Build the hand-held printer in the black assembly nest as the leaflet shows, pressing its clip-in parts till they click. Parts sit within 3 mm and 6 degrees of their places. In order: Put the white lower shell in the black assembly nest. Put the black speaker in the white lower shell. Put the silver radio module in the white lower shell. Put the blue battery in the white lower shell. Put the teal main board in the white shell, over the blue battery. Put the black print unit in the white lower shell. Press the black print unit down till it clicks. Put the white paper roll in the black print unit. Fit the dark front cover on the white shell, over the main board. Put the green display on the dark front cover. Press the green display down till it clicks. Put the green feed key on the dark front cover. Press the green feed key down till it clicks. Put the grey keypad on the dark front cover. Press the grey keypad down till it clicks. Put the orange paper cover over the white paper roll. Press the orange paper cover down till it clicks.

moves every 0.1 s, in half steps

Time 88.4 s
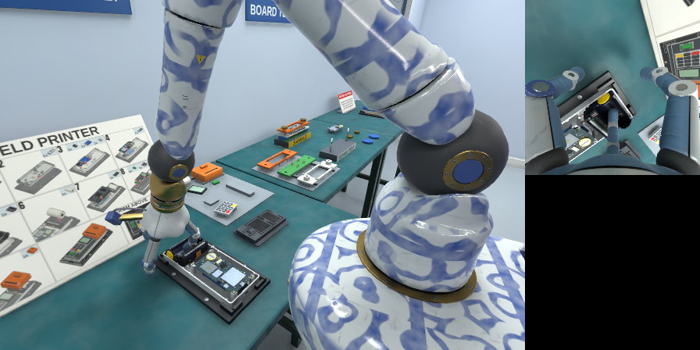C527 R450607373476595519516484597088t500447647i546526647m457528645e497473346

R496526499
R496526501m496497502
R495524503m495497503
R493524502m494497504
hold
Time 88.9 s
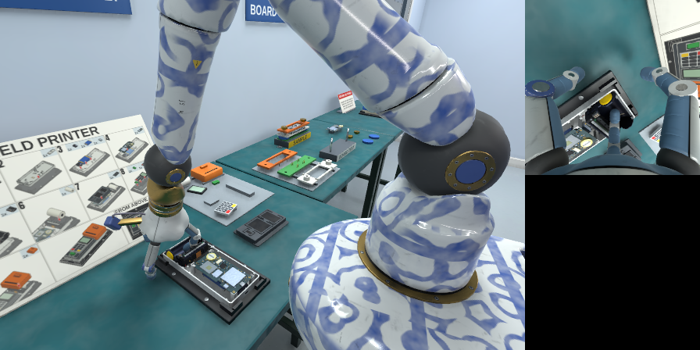C527 R450608373478595521515482597088t500447647i546526647m459529644e496475345

Rm493496505
Rm492496505
Rm491496505
Rm490495505
Rm489495505
R493520504m488495505
R493514504m487494504
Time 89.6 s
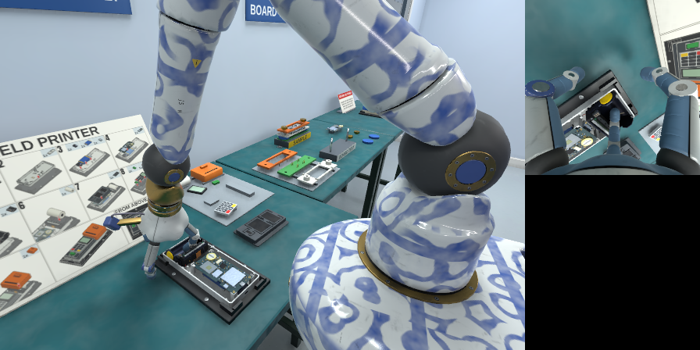C527 R450608372479595522515481597088t500447647i546526647m459529646e496474345

R495498505i499500500m496495502
R497470503t500504500i495497500m504493500
R501444513t500508499i490494499m510492497
R506432531t500511498i486492498m516492496
R507444558t500499500i502501500m497503499
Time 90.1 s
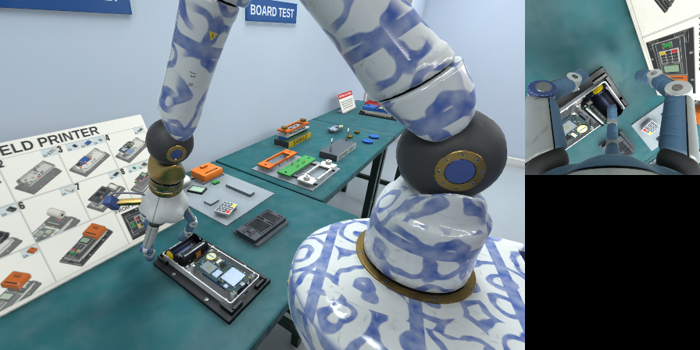C527 R450598376476595519516484597068t500455646i536521646m466519646e505467353

R509464589499500502500t500496501m492505501
R513476613501500502500i507504501
R517482623e544510582
R518482627502500501500
R517484629
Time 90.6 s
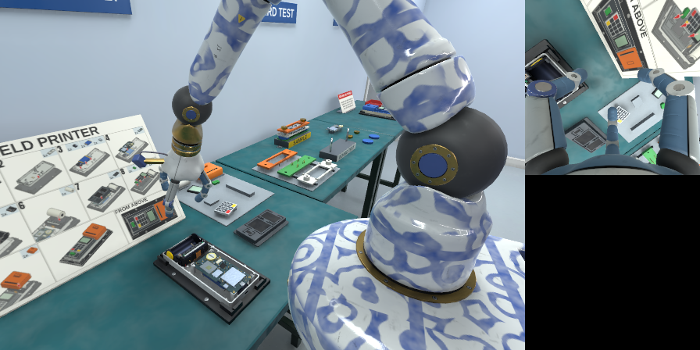C527 R453591404475595520516484597081t500451647i542524646m458524647e518468374

R517484629501500502500
R518484627
R517484623e540534560
R513486620504502501500e532538552
R501490606e519542546
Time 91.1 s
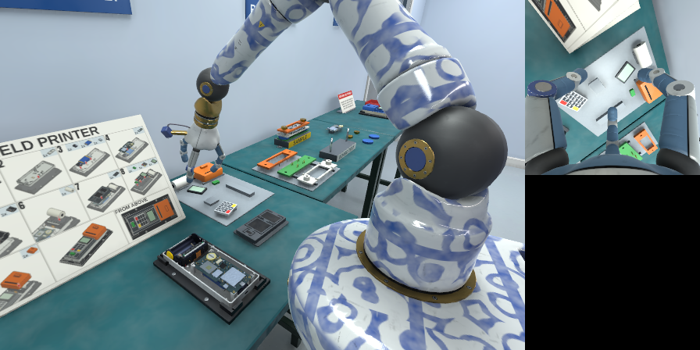C527 R457587434474594520516484597081t500451647i542524646m458524647e531477394

R483500585e500548539
R461510562e477554531
R438520545e459562522
R430524537e448568517
R432524529501500502500e447566511
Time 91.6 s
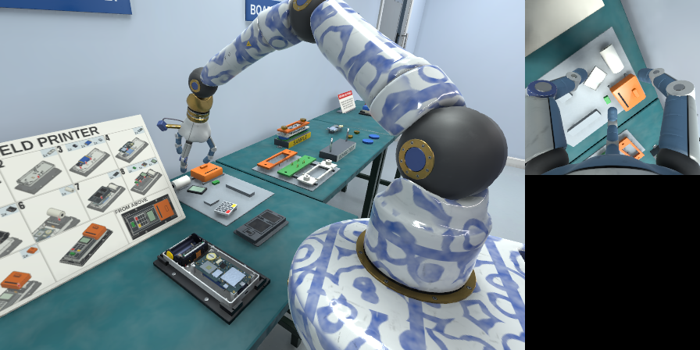C527 R446590454474594520516483597081t500451647i542524646m458524647e524493402

R446518523
R465512513
R482506505
hold
hold
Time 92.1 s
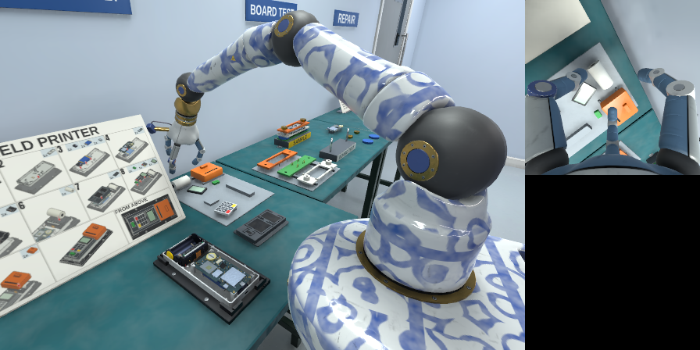C527 R438593458473594521516483597081t500451647i542524646m458524647e518502403

hold
hold
hold
R498506499
R494516500
R489528501500498500500
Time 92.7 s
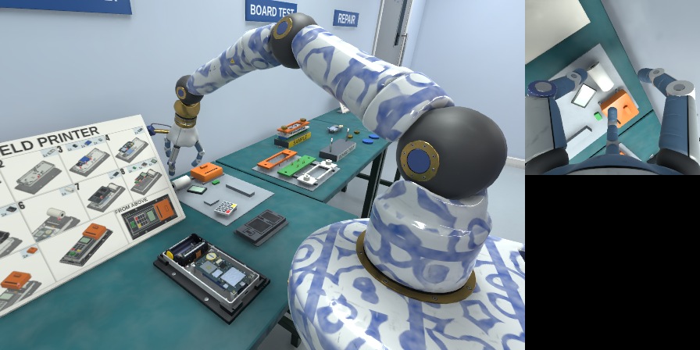C527 R437595458473594521516483597081t500451647i542524646m458524647e517503403

R485536502
R487532503
R491528504
R493524504
R493522504
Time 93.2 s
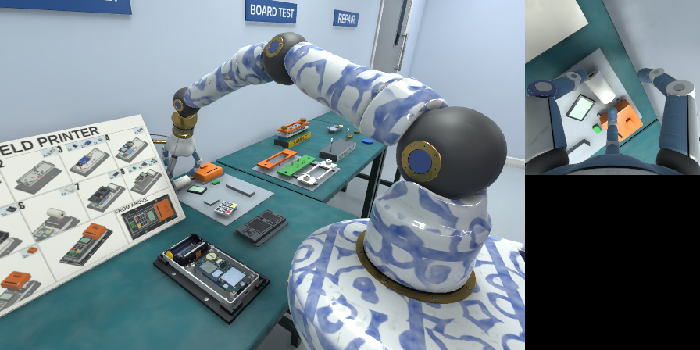C527 R434603458473594521516483597081t500451647i542524646m458524647e514511404

R495516503
R498508501
hold
R500500500
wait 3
R499502502501500498500
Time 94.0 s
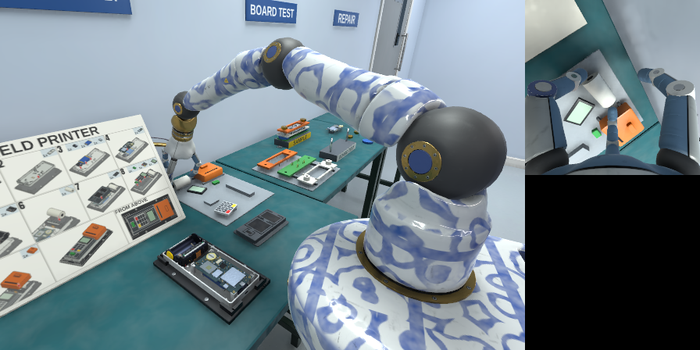C527 R434605459473594521516483597081t500451647i542524646m458524647e513513404

R501504502t500503500i498499500m502499500
Rt500508500i493496500m507496500
Rt500512500i490494500m510494500
Rt500502500i498499500m502499500
Rt500505499i494496499m506496499
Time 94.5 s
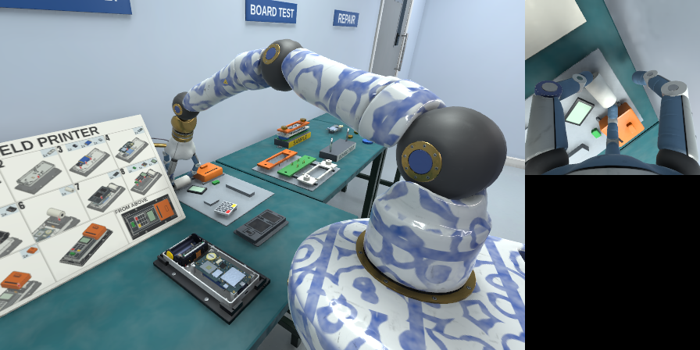C527 R434605459473594521515483597066t500459647i535520647m464521647e513514404

Rt500505498i494496498m507495498
Rt500507499i493496499m508495499
Rt500507499i495497499
Rm506494499
Rm506493498
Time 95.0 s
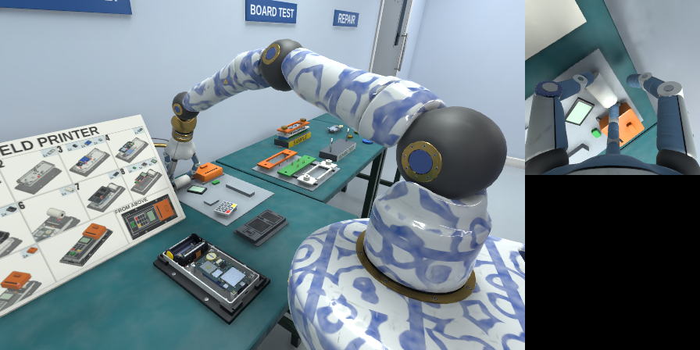C527 R434605459473594521515483597057t500461646i528516645m467522647e513514404

Rm506492498
R500498500
R499492502
R501480502
R504460501
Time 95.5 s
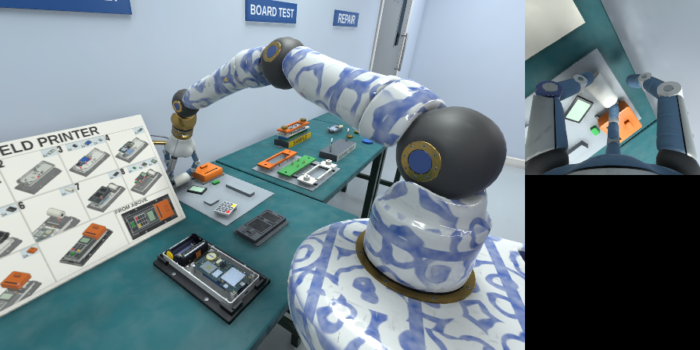C527 R434603459473594521515483597057t500461647i527515645m467522646e513513404

R511446499
R529454491m505491498
R551472481e540430496
R573488466
R586496459
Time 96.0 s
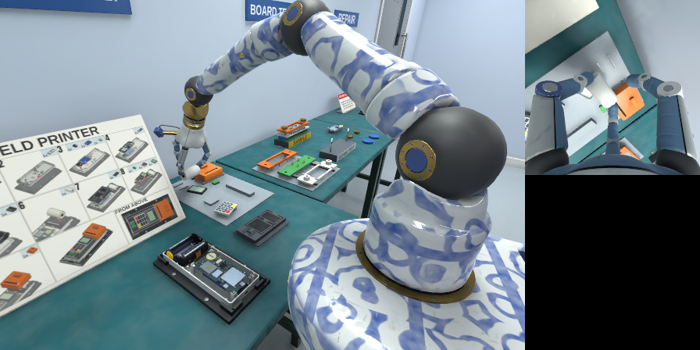C527 R446594454473594522516482597057t500461647i527515645m467521646e522497403

R574500462
R549500465
R525498455
R509494434
R505492406e481446449
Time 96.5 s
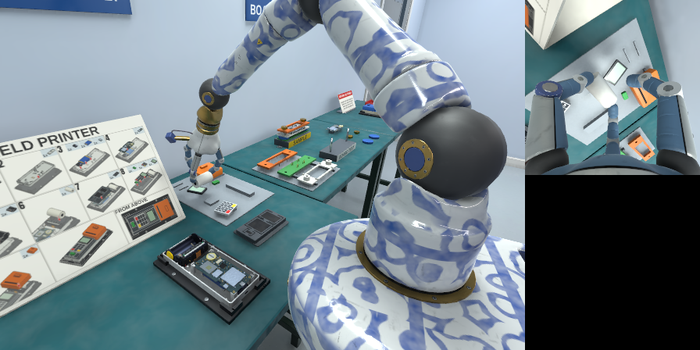C527 R456593440473594521516482597057t500461647i527515645m467521646e529483398

R503492383498502499500e471436430
R503490374
R504490371
R506490371498502499500
R504490371
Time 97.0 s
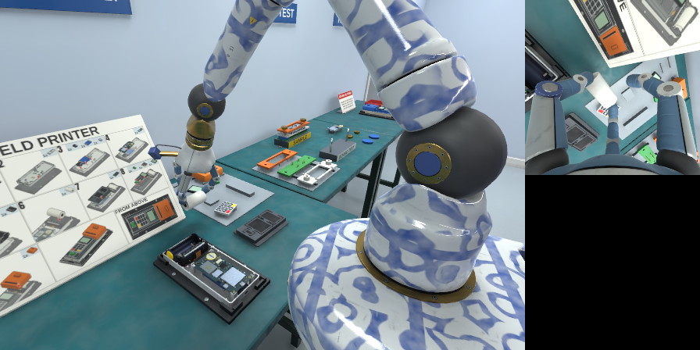C527 R457591407473594522518483597057t500461647i527515645m467521646e521468376

R503490372
R504492379499502498500
R504494402e483480419
R504500431
R500518461498500499500
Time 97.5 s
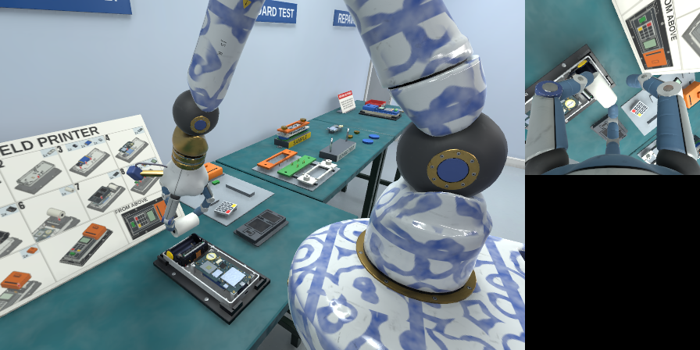C527 R458589383474594522519483597057t500461647i527515645m467521646e516460354

R500534485
R499536498m505491498
R500526500
R502512501
R500504500
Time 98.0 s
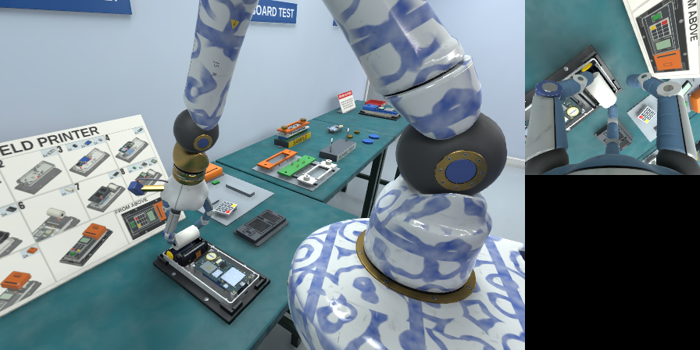C527 R458596381474594521518483597057t500461647i527515645m466520646e509464350

R500500500
hold
hold
R499504498500498500500
R499506496500496500500
R499506498500496500500
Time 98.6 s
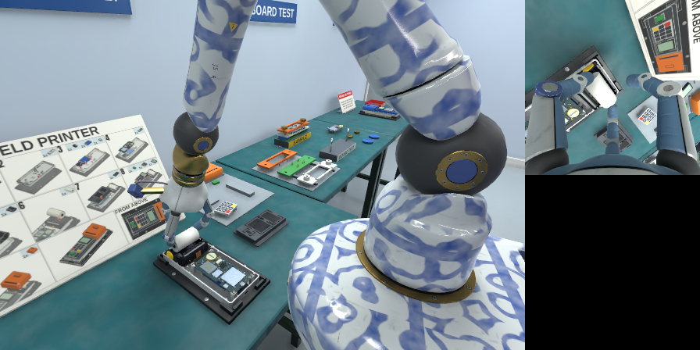C527 R458597380474594521517483597057t500461647i527515645m466520646e508465349

R498506499
R500508500
R501510498
R501512498
R500512500
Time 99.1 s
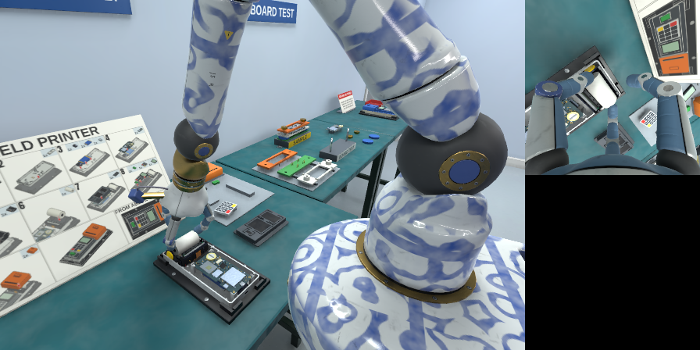C527 R458600380473594521516483597057t500461647i527515645m466520646e505466348

R500508500
hold
hold
R500500500
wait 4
R501500502t500505499m504494499
Rt500502500m501498500
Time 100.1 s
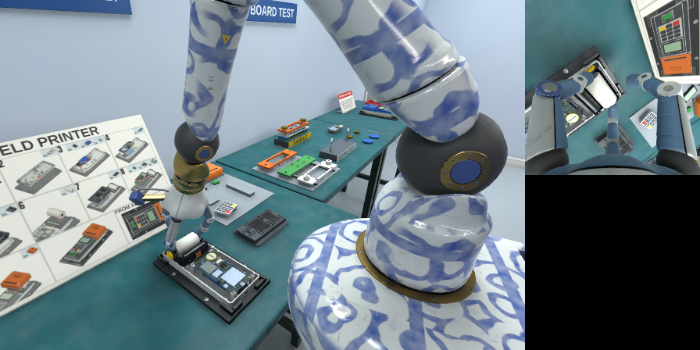C527 R458600381473594521516483597058t500461647i527515645m465520647e504467347

Rt500499500m499500500
Rt500499500i501501500m499500500
Rt500498500i502501500m499501500
Rt500498500i503502500m498501500
Rt500494500i507504501m495503500
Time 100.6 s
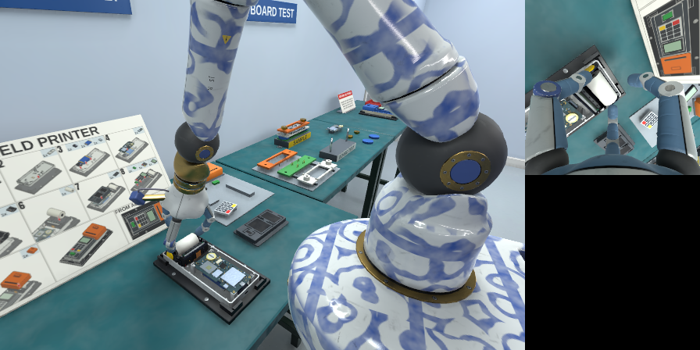C527 R458600381473594521516483597063t500458647i530517645m463522647e504467347

Rt500496500i509505501m496502500
Ri508505501m498501500
hold
Ri503502501
hold
hold
